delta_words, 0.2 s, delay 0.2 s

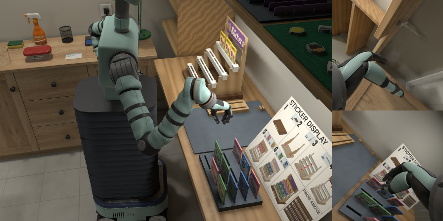R 196 773 921, 8 100 3, 98 -8 19, 9, tips 13 29 105, 17 50 105, 3 50 106. L -187 1115 1720, 45 82 35, -65 57 -51, 81, tips 13 10 103, 18 -89 104, 3 -90 105. Base. Camera 1844, 0 62 79, 100 1 0

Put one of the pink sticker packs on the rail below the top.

R left 20 down 45 near 88 tipnear 1t499500500i500501500 L right 0 tipaway 0
